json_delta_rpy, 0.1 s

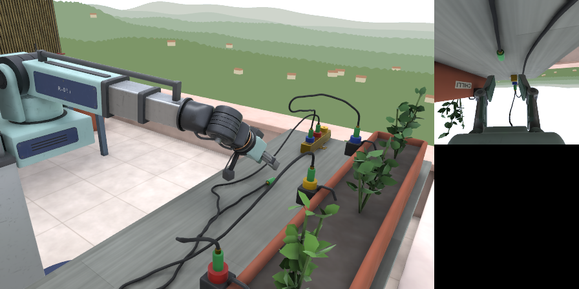R 371 -623 73, 74 -11 -66, 15 99 0, 46. Base. Camera -373 -1021 477, 73 56 -39, 61 -79 1

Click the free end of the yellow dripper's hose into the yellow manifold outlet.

{"arm": {"position": {"x": 0.0, "y": -1.1, "z": -1.3}, "rotation": {"roll": -0.3, "pitch": 0.1, "yaw": -0.2}}}
